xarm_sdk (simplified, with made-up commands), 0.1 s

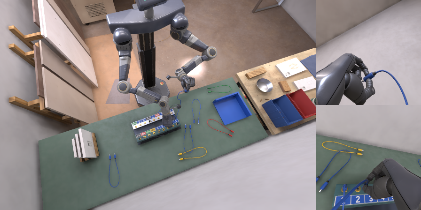R 679 -39 995, 14 28 -95, 92 -38 2, 0, tips 14 38 125, 16 57 126, 6 43 72, -10 41 64, -22 40 58. L 576 76 1316, 98 -20 0, -1 -7 -100, 0, tips 19 -35 106, 19 -56 107, 6 -45 63, -10 -43 56, -22 -42 50. Base. Camera 875 -243 2131, -32 13 -94, 34 94 1
right.set_servo_cartesian([678.5, -38.8, 995.1, 178.8, -17.8, 67.8])
right.set_gripper_position(0)
right.move_thumb(14.3, 37.6, 124.6)
right.move_index(15.9, 56.5, 126.1)
right.move_middle(6.1, 43.2, 72.1)
right.move_ring(-9.9, 40.7, 64.4)
right.move_little(-21.7, 39.7, 58.3)
left.set_servo_cartesian([575.8, 76.4, 1315.7, -89.8, -3.8, -101.7])
left.set_gripper_position(4)
left.move_thumb(18.5, -35.0, 105.9)
left.move_index(19.0, -56.3, 107.0)
left.move_middle(6.4, -44.6, 62.8)
left.move_ring(-10.0, -43.0, 55.8)
left.move_little(-22.0, -42.0, 50.4)
base.move(0.0, 0.0, 0.0)

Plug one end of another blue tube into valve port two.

right.set_servo_cartesian([680.9, -31.4, 992.9, 178.8, -17.8, 67.8])
right.move_thumb(15.4, 41.2, 123.7)
right.move_index(16.9, 52.8, 125.2)
right.move_middle(6.0, 43.3, 72.2)
right.move_ring(-9.9, 40.7, 64.5)
right.move_little(-21.4, 39.7, 58.4)
left.set_servo_cartesian([575.8, 76.5, 1315.8, -89.8, -3.8, -101.7])
left.set_gripper_position(0)
left.move_thumb(20.8, -49.9, 98.9)
left.move_index(21.8, -41.5, 97.2)
left.move_middle(6.5, -44.1, 63.0)
left.move_ring(-10.4, -42.4, 56.0)
left.move_little(-21.4, -41.5, 50.7)
base.move(0.2, -0.1, 0.0)
